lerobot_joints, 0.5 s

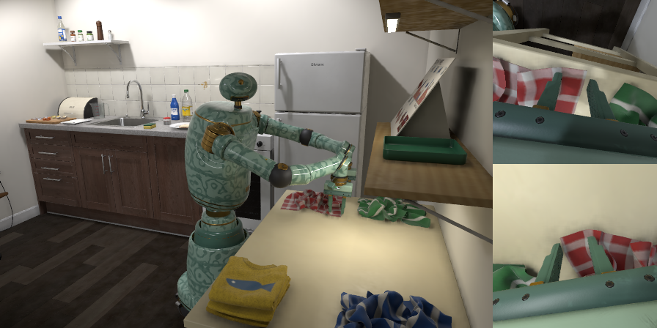R joints 81 19 -72 74 107 -116 3, 587 -112 786, -3 0 -100, -100 6 3, 40. L joints 85 19 -78 70 108 -110 -8, 600 113 786, -2 1 -100, 100 -6 -2, 39. Torso joints 218. Base. Camera 656 -1557 1392, -29 92 -27, 95 30 -2
{"right_j1.pos": 81.1, "right_j2.pos": 19.3, "right_j3.pos": -71.7, "right_j4.pos": 74.2, "right_j5.pos": 106.6, "right_j6.pos": -116.0, "right_j7.pos": 2.7, "right_grip.pos": 36, "left_j1.pos": 85.5, "left_j2.pos": 18.5, "left_j3.pos": -78.2, "left_j4.pos": 70.2, "left_j5.pos": 107.8, "left_j6.pos": -110.0, "left_j7.pos": -7.9, "left_grip.pos": 36, "t1.pos": 218.3, "forward.pos": 0.0, "left.pos": 0.0, "turn_left.pos": 0.0}

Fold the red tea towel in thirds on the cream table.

{"right_j1.pos": 79.4, "right_j2.pos": 18.4, "right_j3.pos": -71.4, "right_j4.pos": 71.6, "right_j5.pos": 104.3, "right_j6.pos": -114.0, "right_j7.pos": -0.2, "right_grip.pos": 33, "left_j1.pos": 83.7, "left_j2.pos": 17.6, "left_j3.pos": -78.2, "left_j4.pos": 68.0, "left_j5.pos": 105.6, "left_j6.pos": -108.1, "left_j7.pos": -10.0, "left_grip.pos": 33, "t1.pos": 218.1, "forward.pos": -0.1, "left.pos": 0.0, "turn_left.pos": 0.0}
